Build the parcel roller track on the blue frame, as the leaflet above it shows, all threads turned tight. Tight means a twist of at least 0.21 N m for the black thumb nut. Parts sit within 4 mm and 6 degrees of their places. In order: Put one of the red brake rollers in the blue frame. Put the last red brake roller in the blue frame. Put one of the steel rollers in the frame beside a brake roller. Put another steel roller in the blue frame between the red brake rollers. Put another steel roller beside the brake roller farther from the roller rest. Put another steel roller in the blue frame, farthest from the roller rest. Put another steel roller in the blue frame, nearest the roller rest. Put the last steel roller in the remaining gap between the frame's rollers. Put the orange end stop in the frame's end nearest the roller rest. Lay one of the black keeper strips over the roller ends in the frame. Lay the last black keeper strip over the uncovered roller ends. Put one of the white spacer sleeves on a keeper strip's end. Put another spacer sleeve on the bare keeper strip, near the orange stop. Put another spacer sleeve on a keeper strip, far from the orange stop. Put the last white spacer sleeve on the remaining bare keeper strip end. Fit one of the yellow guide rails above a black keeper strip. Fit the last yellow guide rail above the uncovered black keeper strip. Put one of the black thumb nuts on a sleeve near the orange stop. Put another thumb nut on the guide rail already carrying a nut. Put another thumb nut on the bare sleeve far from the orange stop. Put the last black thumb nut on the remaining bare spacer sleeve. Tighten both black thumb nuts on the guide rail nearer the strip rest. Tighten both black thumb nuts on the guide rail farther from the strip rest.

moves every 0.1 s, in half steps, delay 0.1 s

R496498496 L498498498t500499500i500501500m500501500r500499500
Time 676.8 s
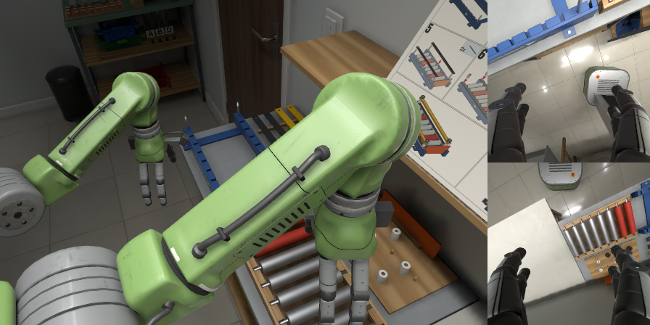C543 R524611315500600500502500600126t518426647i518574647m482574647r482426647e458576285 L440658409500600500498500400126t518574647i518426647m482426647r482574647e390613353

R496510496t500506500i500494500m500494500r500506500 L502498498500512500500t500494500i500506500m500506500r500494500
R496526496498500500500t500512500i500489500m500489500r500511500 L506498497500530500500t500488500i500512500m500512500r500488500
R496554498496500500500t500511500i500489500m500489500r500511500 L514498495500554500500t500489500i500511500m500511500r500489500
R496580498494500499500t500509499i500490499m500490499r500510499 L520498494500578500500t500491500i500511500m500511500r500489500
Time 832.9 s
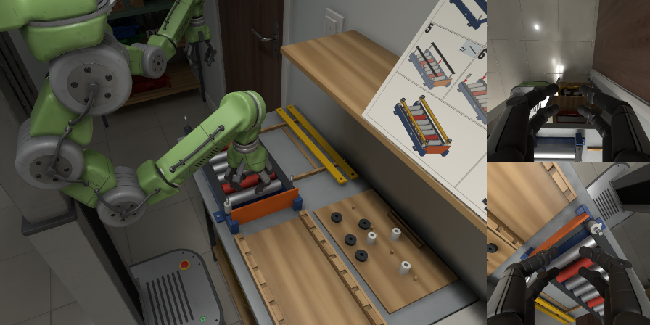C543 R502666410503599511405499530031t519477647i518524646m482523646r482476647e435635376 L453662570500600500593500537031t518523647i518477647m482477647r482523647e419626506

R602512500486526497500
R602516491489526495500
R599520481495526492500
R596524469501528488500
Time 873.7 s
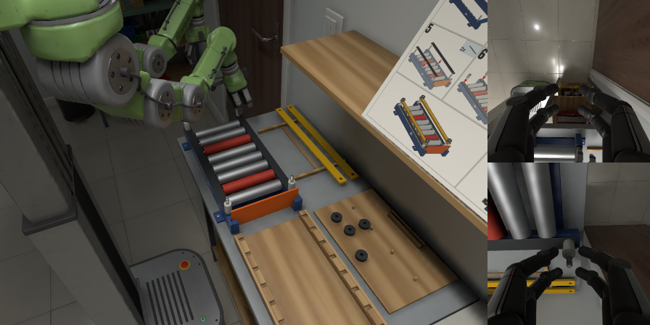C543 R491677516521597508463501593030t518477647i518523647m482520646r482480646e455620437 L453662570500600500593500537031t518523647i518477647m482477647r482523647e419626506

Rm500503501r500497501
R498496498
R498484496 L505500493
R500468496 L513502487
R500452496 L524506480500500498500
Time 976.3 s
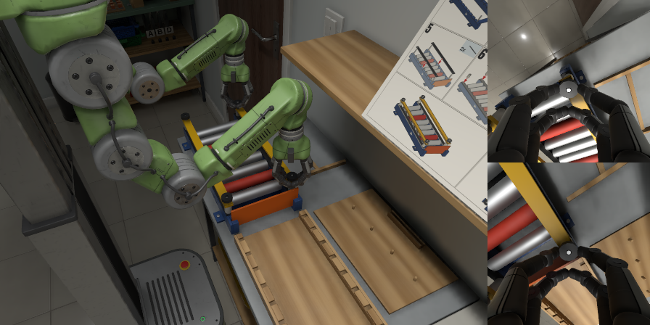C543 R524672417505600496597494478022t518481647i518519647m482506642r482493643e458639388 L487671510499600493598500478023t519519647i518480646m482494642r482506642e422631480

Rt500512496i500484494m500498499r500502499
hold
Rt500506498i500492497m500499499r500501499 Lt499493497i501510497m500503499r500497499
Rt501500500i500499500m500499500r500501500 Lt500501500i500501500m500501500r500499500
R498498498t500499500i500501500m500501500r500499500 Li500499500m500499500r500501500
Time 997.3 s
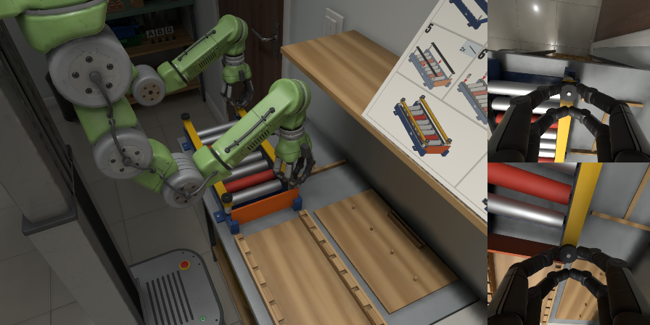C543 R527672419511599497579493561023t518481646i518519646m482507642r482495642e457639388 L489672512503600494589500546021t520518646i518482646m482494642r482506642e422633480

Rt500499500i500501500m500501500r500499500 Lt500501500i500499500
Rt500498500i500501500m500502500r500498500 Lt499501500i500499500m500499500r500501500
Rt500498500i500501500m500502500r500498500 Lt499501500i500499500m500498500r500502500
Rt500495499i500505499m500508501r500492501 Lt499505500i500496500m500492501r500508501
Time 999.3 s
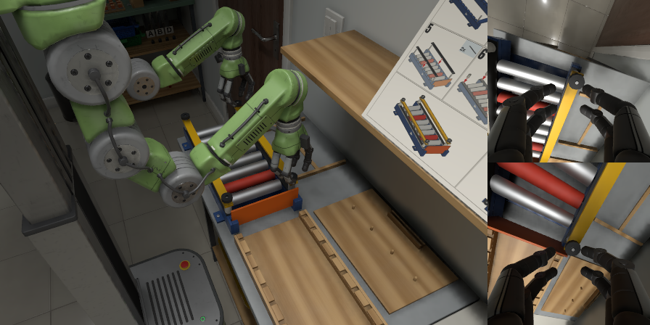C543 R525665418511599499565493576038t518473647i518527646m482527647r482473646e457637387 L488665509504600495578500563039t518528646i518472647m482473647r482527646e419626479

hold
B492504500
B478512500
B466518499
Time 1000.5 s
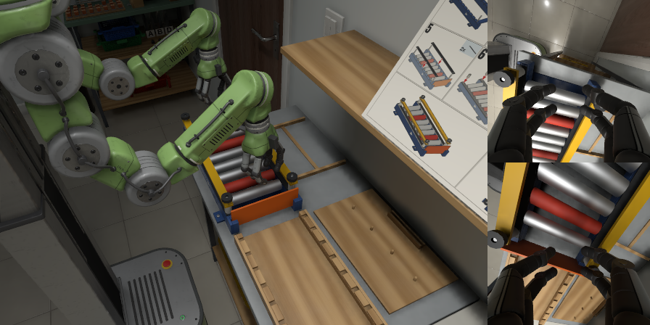C543 R508666420510599499565494576038t518473647i518527646m482527647r482473646e437637389 L470666510503600495578501563039t518528646i518472647m482473647r482527646e400626480

hold
hold
hold
hold
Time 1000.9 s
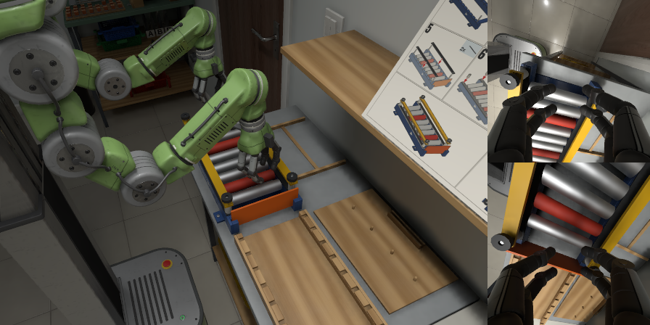C543 R504664420512599499565493576038t518473647i518527646m482527647r482473646e437637389 L467664510505600495578500563039t518528646i518472647m482473647r482527646e400626480

hold
R500500500498460500500 L502498500500456500500
R494496503494418499500 L496496502500410500500
R486496501494404499500 L488498501500394500500
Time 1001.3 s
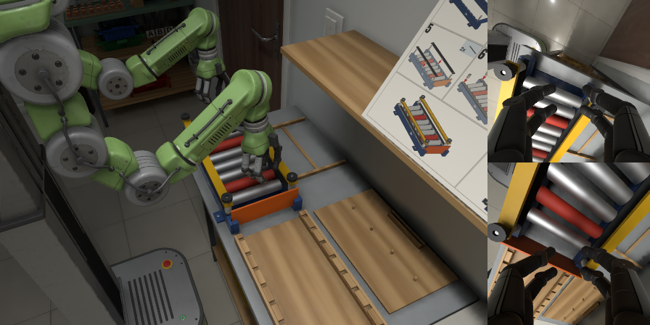C543 R506665421512599500539495592038t518473647i518527646m482527647r482473646e436637389 L469665511506600496553500585039t518528646i518472647m482473647r482527646e399625480

R482496500494404499500 L482498500500396500500
R477498494494404499500 L478498496500396500500
R473500488496404500500 L473498494500394500500
R466500485496404500500 L465500489500394500500
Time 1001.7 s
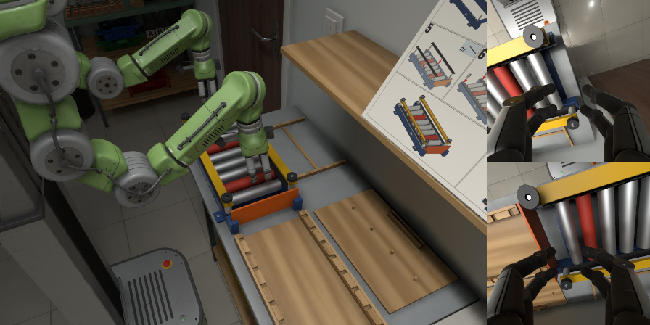C543 R501665420510599505468499595038t518473647i518527646m482527647r482473646e432636386 L464665511507600501476500597039t518528646i518472647m482473647r482527646e393623477

R462500481496404500500 L459500486500396500500
R456498480496404500500 L454498484500394500500
R454498478496404500500 L452498482500394500500
R456500476496404500500 L452498480500394500500
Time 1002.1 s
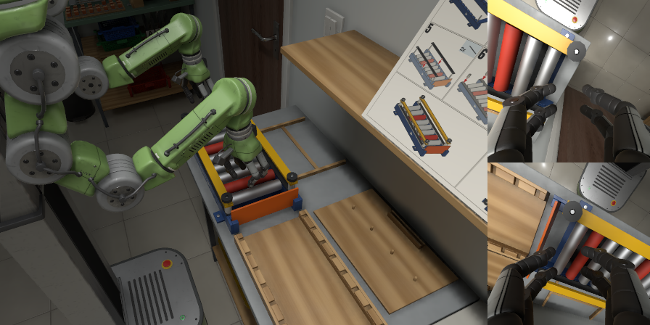C543 R492664416506600508413501549038t518473647i518527646m482527647r482473646e424633382 L454665507504600506414500551039t518528646i518472647m482473647r482527646e384619472

R456502476496404500500 L452500478500394500500
R458504476496404502500 L456504478498394500500
R462506475498402502500 L460506478498394500500
R466508477498402502500 L464510479500394500500
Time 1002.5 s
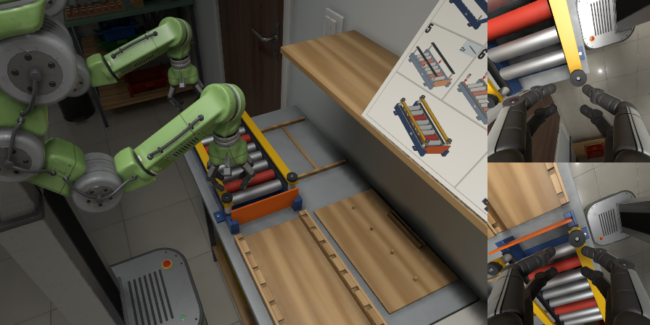C543 R483665410499600507402501478038t518473647i518527646m482527647r482473646e416628378 L445665503499600506404501473039t518528646i518472647m482473647r482527646e375613468

R470512481498404500500 L470512481500394502500
R478514484500404500500e477456490 L478514482500394500500e494536499
R485514485500402500500 L485514485500394500500
R491512487500404500500 L493512487500394500500e500514500
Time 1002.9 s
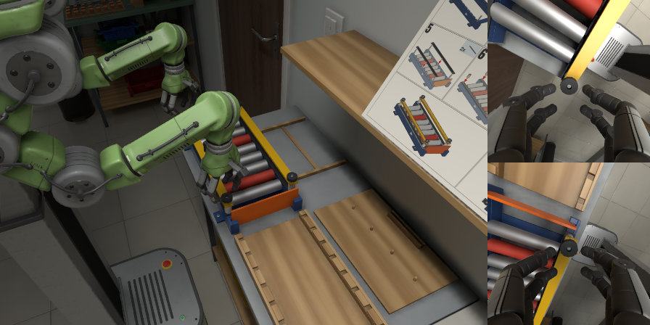C543 R477668406494600504443500418038t518473647i518527646m482527647r482473646e411620376 L440668499494600504453501412039t518528646i518472647m482473647r482527646e373616467

R495512486500404500500 L495512484498394500500
R497510486500404500500 L499508484500394500500e500504500
R499506486502404498500 L501506484500394500500
R501504486502404498500e498500498 L505504486500394500500e500498500
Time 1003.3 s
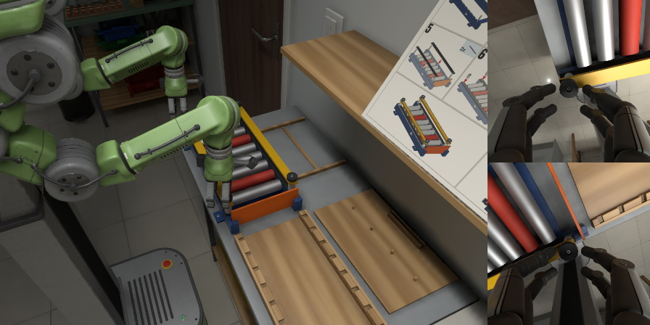C543 R477671403493600499512500401038t518473647i518527646m482527647r482473646e410616376 L439670495493600498531500405039t518528646i518472647m482473647r482527646e373616467

R503502486500410500500e500500500 L505502487500402500500e502502500
R501500492498444500500e500498500 L503500494500440500500e500506500
R500500498500480500500 L502500498500478500500
R500500500
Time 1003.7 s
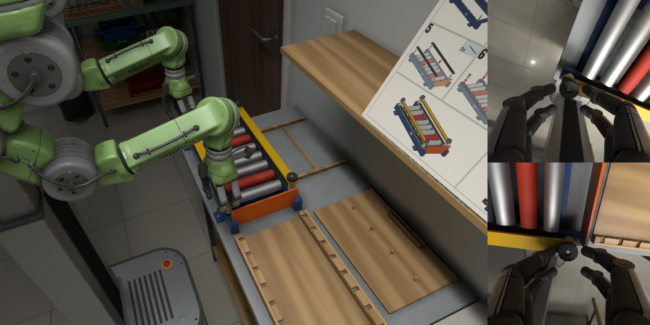C543 R477671402494600496553500415038t518473647i518527646m482527647r482473646e410616376 L440671494495600495571500429039t518528646i518472647m482473647r482527646e373616467

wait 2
L498498500
R498498500
L496498502
R498500500
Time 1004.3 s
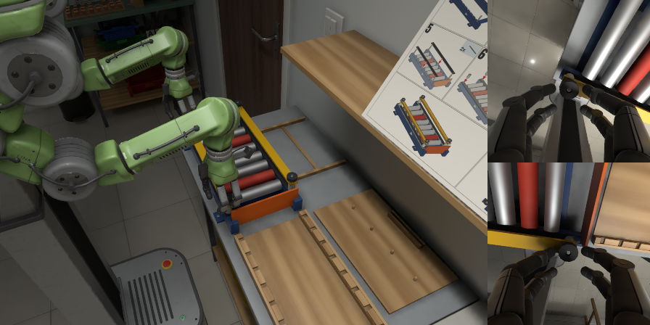C543 R477671402494600497553500415038t518473647i518527646m482527647r482473646e410616376 L440671494495600495571500429039t518528646i518472647m482473647r482527646e373616467

hold
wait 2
R498498498t500505500i500495500m500494500r500505500 L500500498t500495500i500505500m500505500r500495500
R498496498t500511500i500489500m500489500r500511500 L500498496t500489500i500511500m500511500r500489500
R498498498t500503499i500496499m500496499r500504499 Lt500497500i500502500m500502500r500498500
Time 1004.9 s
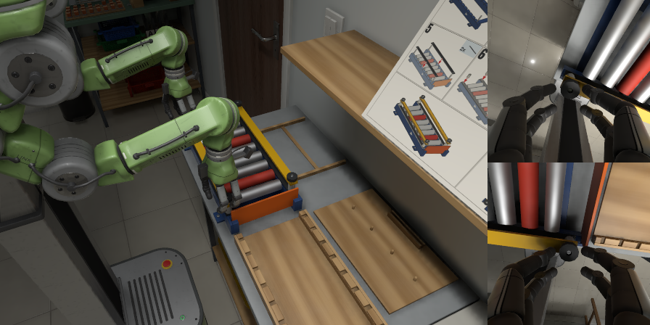C543 R477671402494600497553500415033t518476647i518525646m482524647r482475647e410616376 L440671494495600495571500429034t518525646i518475647m482476647r482525646e373616467

R498500500500508500500t500507498i500489497m500489497r500511497 L498500498500508500500t500496499i500508498m500508498r500493498
R497500506500548500500t500511496i500483494m500484494r500516494 L494500505500548500500t500492496i500513495m500512495r500488495
R493498513500590500500t500514495i500480493m500483493r500517493 L491500513500592500500t500485495i500521492m500521492r500480492
R495498514500610500500t500514495i500480493m500487495r500512495 L493500515500612500500t500487496m500515494r500484494
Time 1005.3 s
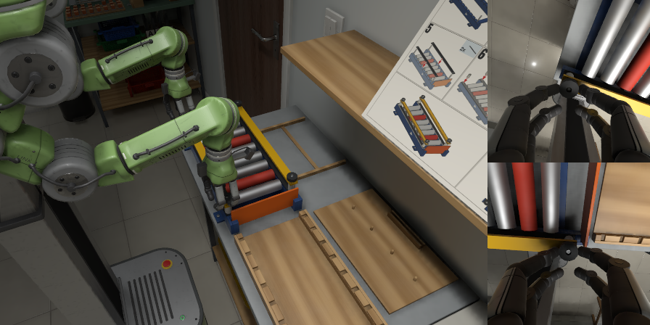C543 R477671403493600498530500405024t518480646i518520646m482509643r482490643e410618376 L439671494494600497551500414023t518520645i518481646m482488643r482513643e373618467

R499500516500612500500t500514495i500480493r500506498 L496498516500616500500t500487496i500519493r500491497
R503498516500612500500m500494498 L499498516500616500500m500505499r500495499
R505498514500614500500 L503500516500616500500m500505498
R509500511500614500500 L507500513500616500500
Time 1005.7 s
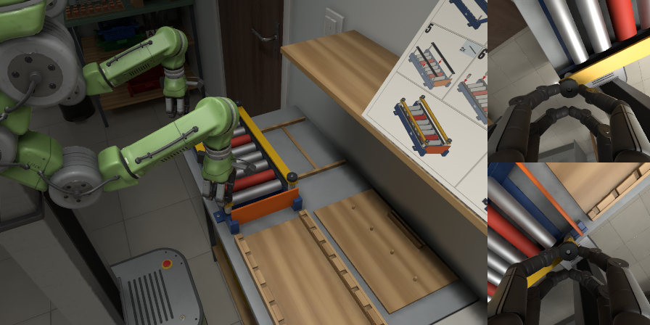C543 R477671406494600504448500414023t518480646i518520646m482506642r482494642e411624376 L439671498493600503467500406022t519519646i518481646m482494642r482506642e373622468

R511500509500614500500 L511498511500616500500
R513498507500614500500 L513498509500616500500
R514500503500614500500 L514500505500616500500
R516500499500614502500 L514500501500616500500
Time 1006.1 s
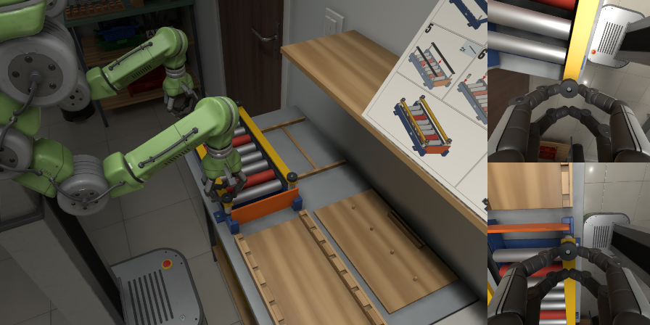C543 R480671408499600507401500483023t518480646i518519646m482506642r482494642e412630377 L442671501498600507406500465022t519519646i518481646m482494642r482506642e374628468

R516500495500614502500 L516498499500616500500
R513500493500612500500 L514500495500616500500
R511498489500614500500 L513500491500616500500
R509498485500614500500 L511498487500618500500
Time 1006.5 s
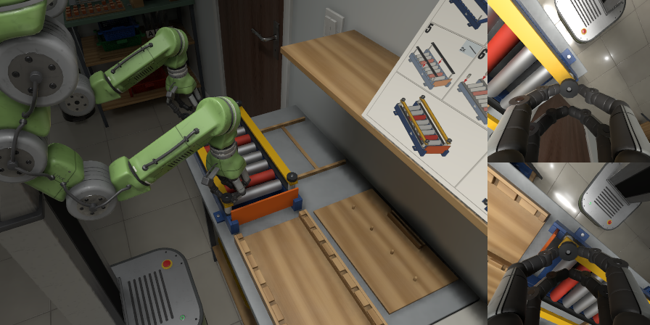C543 R484671407504600505423500564023t518480646i518519646m482506642r482494642e414635378 L446671501504600506413500550022t519519646i518481646m482494642r482506642e376632469

R506500483500612500500 L509498485500616500500
R502500484500614500500 L504500484500616500500
R498500482500614500500e500496500 L500500482500616500500e506516503
R494500482500612500500e496486498 L496500482500616500500e504508502
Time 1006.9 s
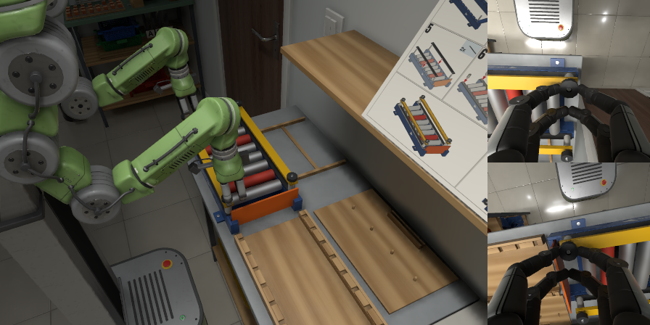C543 R486671404507600500499500600023t518480646i518520646m482506642r482494642e414637378 L448671497507600501484500599022t518519646i518481646m482494642r482506642e377635469

R493500485500612500500e496486498 L494500482500616500500e498492500
R489500485500614500500 L489500485500616500500
R485500487500614500500 L487500487500616500500
R483500492500612500500 L485500489500614500500
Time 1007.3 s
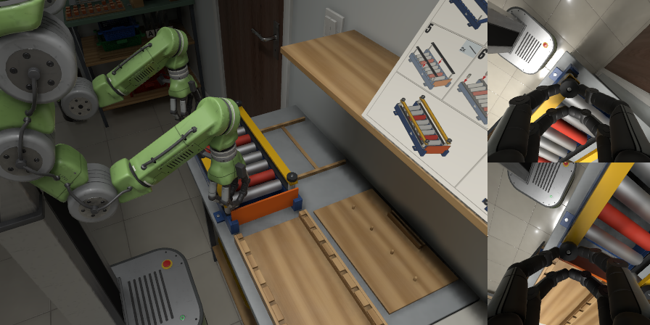C543 R484671400505600495575500566023t518481646i518520646m482506642r482494642e414636377 L447671494505600495566500575022t518519646i518481646m482494642r482506642e376634469

R483500494500612500500 L483498492500614500500
R482498498500612500500 L482498496500616500500
R482498500500606500500 L482500500500608500500
R488500501500566500500 L488500501500566500500
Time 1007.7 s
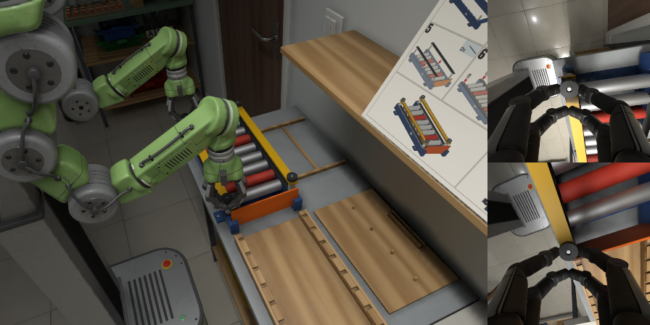C543 R480671399499600493599500488023t518481646i518520646m482506642r482494642e413634377 L443671492500600493600500498022t519519646i518481646m482494642r482506642e376634469

R494500501500522500500 L496498500500522500500
Re496474498 Le492464497
Re496476498 L498500500500500500500
Re496476498
